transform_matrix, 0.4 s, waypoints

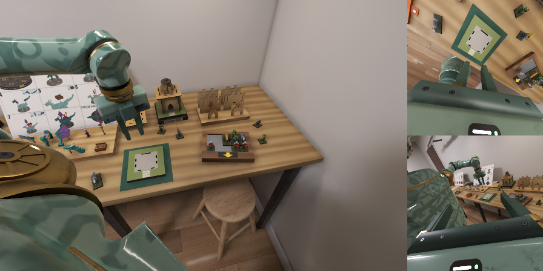R 352 -135 1198, -18 98 -7, 98 17 -12, 110. L 281 443 1035, 1 0 -100, 96 -26 1, 27. Base. Head 41 44. Camera 126 54 1382, 54 47 -69, 66 -76 0
right matrix: 0.101 0.978 -0.180 0.352 0.089 0.172 0.981 -0.135 0.991 -0.115 -0.069 1.198; gripper: 0.110
left matrix: 0.264 0.964 0.011 0.281 0.964 -0.264 0.004 0.443 0.007 0.009 -1.000 1.035; gripper: 0.027
base: 0.000 0.000 0.000
head: 0.715 0.767

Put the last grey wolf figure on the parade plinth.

right matrix: 0.100 0.978 -0.180 0.352 0.088 0.172 0.981 -0.135 0.991 -0.114 -0.069 1.198
left matrix: 0.268 0.963 0.008 0.192 0.963 -0.269 0.007 0.506 0.009 0.006 -1.000 1.018
